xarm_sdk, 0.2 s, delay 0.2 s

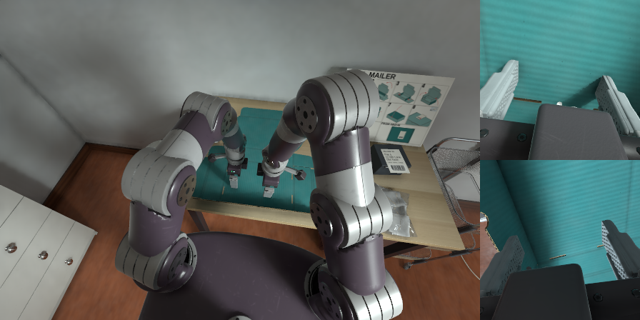R 383 -31 850, 15 0 -99, 99 2 15, 94. L 442 101 755, 0 0 -100, -100 -2 0, 94. Base. Camera 10 11 1534, 54 9 -83, 17 -99 0
right.set_servo_cartesian([383.0, -31.0, 850.4, 171.6, -0.1, 90.9])
right.set_gripper_position(850)
left.set_servo_cartesian([442.1, 100.6, 754.9, -180.0, 0.0, -88.7])
left.set_gripper_position(846)
base.move(0.0, 0.0, 0.0)

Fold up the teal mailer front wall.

right.set_servo_cartesian([389.4, -40.1, 849.7, 172.2, -0.5, 87.9])
right.set_gripper_position(488)
left.set_servo_cartesian([439.4, 102.2, 747.1, -180.5, 0.3, -89.0])
left.set_gripper_position(850)
